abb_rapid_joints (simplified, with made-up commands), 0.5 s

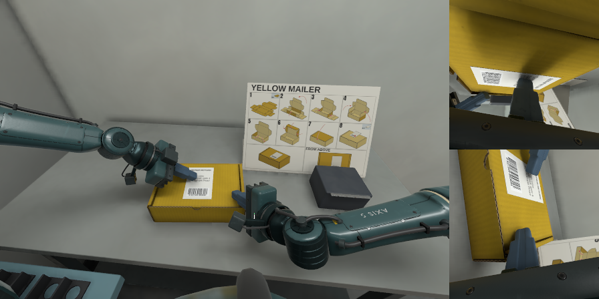R joints 81 34 -113 131 -3 -61 17, 413 15 85, 70 56 -44, 48 8 87, 0. L joints -60 127 36 114 141 -17 111, 461 148 90, 28 -66 -70, 96 22 17, 0. Torso joints 340. Base. Head 7 39. Camera 113 11 479, 77 10 -63, 12 -99 0
T_ROB_R: MoveAbsJ [80.8,33.6,-113.0,131.4,-3.1,-60.7,17.0], v10, fine, tool0;
T_ROB_R: g_MoveTo 0.0;
T_ROB_L: MoveAbsJ [-60.4,127.5,36.2,113.6,141.2,-16.7,110.8], v10, fine, tool0;
T_ROB_L: g_MoveTo 0.0;
Set_torso [339.9];
Set_base [0.0,0.0,0.0];
Set_head [7.0,39.0];

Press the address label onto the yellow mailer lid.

T_ROB_R: MoveAbsJ [80.7,33.3,-113.3,130.8,-1.9,-60.6,16.9], v20, fine, tool0;
T_ROB_L: MoveAbsJ [-52.2,127.6,25.5,124.7,137.4,-9.0,115.1], v150, fine, tool0;
T_ROB_L: g_MoveTo 0.5;
